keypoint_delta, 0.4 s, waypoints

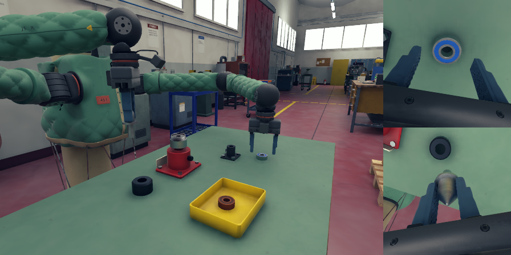R -160 111 567, 0 100 0, 5 0 -100, 25. L 272 299 814, 0 100 0, 94 0 -33, 70. Base. Camera 337, 0 25 97, 100 1 0

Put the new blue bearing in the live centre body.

R500499500501500488500500514 L500520505500500499500500499 B500500500
